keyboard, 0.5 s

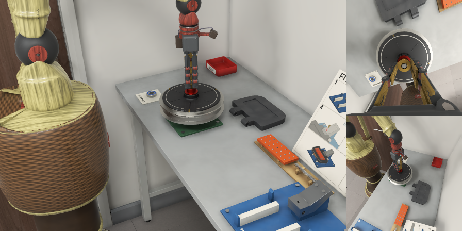R 26 703 1367, -1 100 0, 7 0 -100, 40. Base. Camera 874, -3 53 85, 100 5 0

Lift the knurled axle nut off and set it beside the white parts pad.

> f1 s1 q2 z10
